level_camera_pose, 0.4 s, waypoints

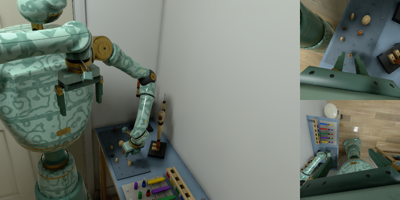R -176 435 671, 0 100 0, -74 1 -67, 110. L -39 979 1055, -23 92 31, 82 1 57, 30. Base. Camera 1080, 4 51 86, 100 -7 0
R456609418500600500426501433110 L490745514477592531582501557030 B500500500

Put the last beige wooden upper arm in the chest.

L491763515478593531582501557030
